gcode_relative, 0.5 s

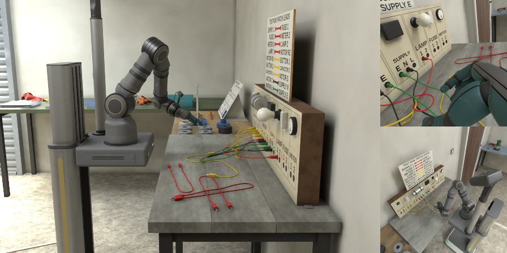R 387 140 161, 83 15 -53, 18 -98 0, 29, tips 12 11 104, 13 67 106, 5 37 62. Base. Camera 371 -1556 499, -2 98 -21, 100 1 0

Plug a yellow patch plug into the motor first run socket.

G91 G1 X6.8 Y2.1 Z-92.0 A0.0 B0.0 C0.0 S28.9
